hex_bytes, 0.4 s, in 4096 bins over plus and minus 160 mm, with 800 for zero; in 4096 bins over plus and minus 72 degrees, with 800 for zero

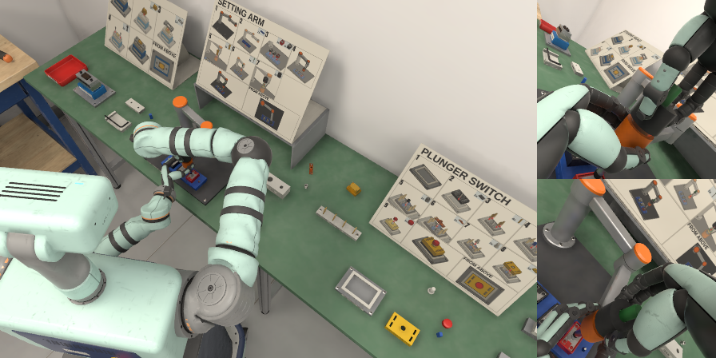R -254 938 683, 0 100 0, 60 0 80, 28, tips 9 16 104, 20 58 105, 5 56 105. L -255 979 684, 75 9 66, 66 0 -75, 25, tips 12 -20 105, 19 -57 105, 5 -57 105. Base. Camera 1089, 0 85 53, 100 0 0

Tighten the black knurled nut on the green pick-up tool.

8087F67FF8027FD6C988580D7AC8027FF84D8037FE85D8067FF7FA7FE800800800DF1800800800800800800800800800800800800
